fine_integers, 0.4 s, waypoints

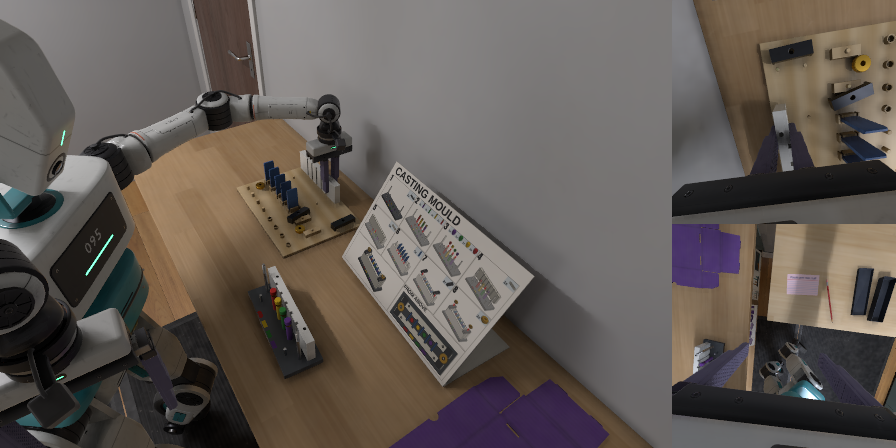R 320 -300 314, 0 0 -100, -82 -57 0, 128. L 523 542 53, 1 -1 -100, -83 -56 0, 19. Base. Camera 599 -490 822, -4 74 -67, 100 6 0
31994,-29979,31356,27835,-14511,-12,12800,52256,54210,5254,27670,-14779,131,1877,0,0,0

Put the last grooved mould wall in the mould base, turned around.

31940,-29976,31350,27885,-14442,-13,12800,50605,53242,11720,27690,-14835,-139,0,5,2,1
